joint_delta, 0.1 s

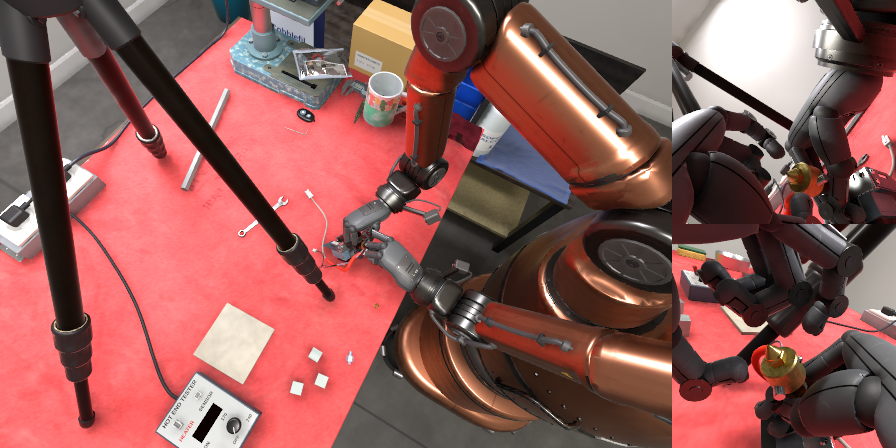R joints 106 47 0 125 -81 -69 26, 121 -476 814, 59 19 -79, 61 -74 28, 0, tips 11 46 100, 17 31 101, 4 27 97, -8 37 47. L joints -58 92 12 89 -36 -55 -10, 114 -459 861, -9 -69 -72, 13 71 -69, 20, tips 15 -18 91, 16 -63 91, 5 -36 59, -9 -34 52. Torso joints 141. Camera 358 -435 1466, -38 -15 -91, -49 87 6

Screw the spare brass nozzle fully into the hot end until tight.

R500500500500500500500500t504518489i492484487m499497498r500499500 L500500500500500500500499t499500500i499502500m500500502r500500502
